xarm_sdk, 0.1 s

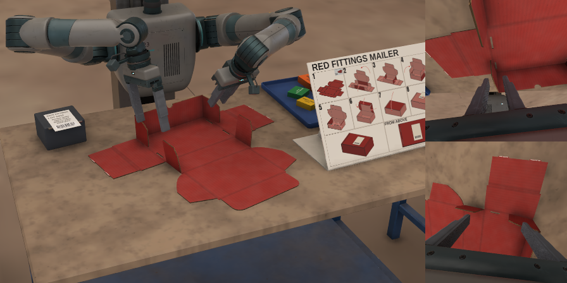R 645 -191 101, 18 12 -98, -95 -24 -20, 126. L 562 43 91, -58 -15 -80, 25 -97 0, 33. Base. Camera 2156 -630 917, -81 33 -49, 38 93 1
right.set_servo_cartesian([645.3, -191.0, 101.5, -168.4, 4.1, -74.7])
right.set_gripper_position(835)
left.set_servo_cartesian([561.9, 42.8, 91.3, -179.9, 36.9, 14.3])
left.set_gripper_position(218)
base.move(0.0, 0.0, 0.0)

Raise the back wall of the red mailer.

right.set_servo_cartesian([645.6, -191.0, 93.3, -167.1, 4.1, -75.0])
right.set_gripper_position(848)
left.set_servo_cartesian([629.2, 60.8, 110.2, -179.6, 23.0, 14.5])
